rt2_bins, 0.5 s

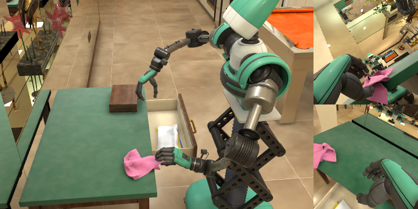R 447 -130 987, -13 29 -95, 98 17 -8, 47, tips 15 16 124, 21 78 125, 4 78 125, -13 79 122, -27 80 109. L 415 165 833, 86 -24 -44, -43 11 -90, 36, tips 15 -21 124, 21 -72 125, 4 -73 125, -13 -72 122, -27 -75 109. Base. Camera 531 1254 1806, -8 -84 -53, -100 9 0

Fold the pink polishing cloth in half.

0 128 128 128 128 128 128 129 128 128 128 128 128 128 128 128 128 128 128 128 128 128 128 126 129 122 132 139 146 227 128 119 128 128 135 128 128 134 128 128 135 128 128 136 128 128 128 128
